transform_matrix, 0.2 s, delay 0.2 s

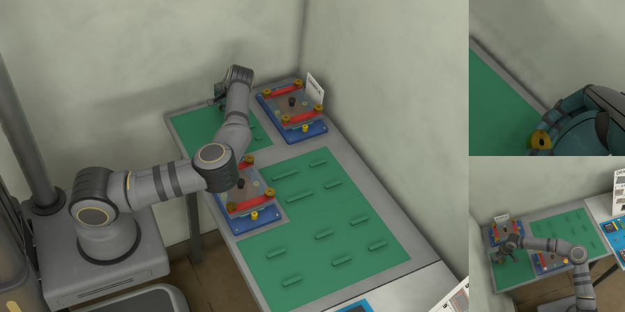R 459 327 838, 0 0 -100, 1 100 0, 19, tips 13 23 104, 18 54 105, 3 55 105. Base. Camera 89 -765 1923, 23 62 -75, 94 -35 0
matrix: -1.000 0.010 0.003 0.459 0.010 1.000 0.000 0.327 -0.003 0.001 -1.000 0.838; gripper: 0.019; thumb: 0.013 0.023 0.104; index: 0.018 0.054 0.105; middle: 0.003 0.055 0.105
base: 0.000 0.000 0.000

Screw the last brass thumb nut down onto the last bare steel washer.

matrix: -0.917 0.398 0.005 0.433 0.398 0.917 -0.001 0.272 -0.006 0.001 -1.000 0.851; gripper: 0.004; thumb: 0.014 0.033 0.102; index: 0.018 0.047 0.103; middle: 0.003 0.051 0.104
